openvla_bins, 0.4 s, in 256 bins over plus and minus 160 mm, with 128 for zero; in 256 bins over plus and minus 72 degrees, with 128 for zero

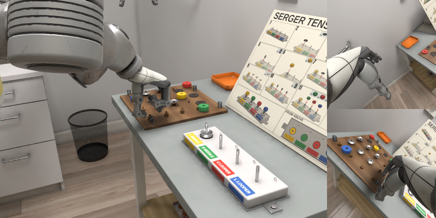R -31 12 862, 4 91 42, 80 -28 53, 20, tips 16 26 122, 17 76 123, 7 47 80, -11 43 71. L -91 -388 1197, 4 91 41, -97 13 -20, 104, tips 9 10 133, 25 -112 135, 6 -113 135, -11 -113 131. Base. Camera 1222, -4 -91 -41

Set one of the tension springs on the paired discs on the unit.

129 139 132 127 128 128 38 128 130 128 128 127 129 128 128 128 128 128 128 128 128 128 128 128 128 255 128 128 128 128 128 128 128 128 128 128 128 128 128 128 128
